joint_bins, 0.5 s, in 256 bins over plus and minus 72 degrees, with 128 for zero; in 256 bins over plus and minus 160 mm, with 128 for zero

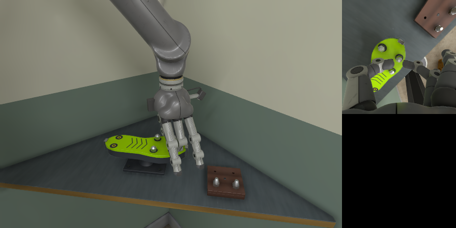R joints -45 47 -38 110 33 46 67, 558 124 105, 0 0 -100, -18 -98 0, 19, tips 0 -24 157, 30 112 166, 0 19 160, -30 110 169. Torso joints 878. Base. Camera 293 -289 461, 48 75 -47, 84 -54 -1

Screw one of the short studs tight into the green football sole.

124 122 123 128 121 134 131 74 128 121 128 128 138 121 128 137 128 128 139 120 128 128 128 128
